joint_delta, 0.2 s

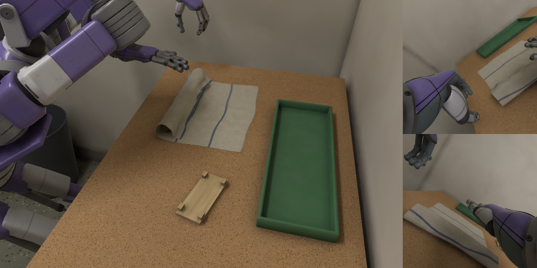R joints 155 -16 -102 111 -106 115 -37, 419 106 87, 41 -17 -89, 82 -36 45, 28, tips 61 101 75, 26 141 100, 4 149 107, -17 141 101. L joints 132 73 -70 104 93 -78 9, 530 308 152, 0 0 -100, -92 40 0, 42, tips 15 -18 125, 21 -75 125, 4 -75 125, -13 -76 121. Torso joints 282. Camera 421 -808 604, 10 78 -62, 99 -13 0

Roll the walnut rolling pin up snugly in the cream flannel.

R500500500500500500500502t495503499i500503496m501505495r500504497 L500500500500500500500501t500500500m501500499
